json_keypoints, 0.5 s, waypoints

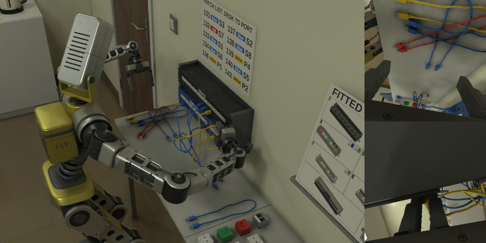R 531 -198 275, 22 97 -1, -2 0 -100, 12. L 429 382 187, -1 -53 -85, 100 -2 0, 100. Base. Camera -208 -1341 1245, 37 73 -57, 89 -45 0
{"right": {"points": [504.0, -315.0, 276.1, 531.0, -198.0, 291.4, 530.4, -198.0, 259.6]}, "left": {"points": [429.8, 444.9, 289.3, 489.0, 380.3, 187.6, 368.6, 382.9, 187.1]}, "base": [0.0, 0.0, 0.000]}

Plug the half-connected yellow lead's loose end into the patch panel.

{"right": {"points": [509.9, -312.6, 277.2, 544.5, -197.5, 285.5, 544.0, -197.7, 265.5]}, "left": {"points": [432.8, 445.4, 287.3, 491.6, 380.8, 185.3, 371.2, 383.4, 185.4]}, "base": [0.2, 0.0, 0.000]}
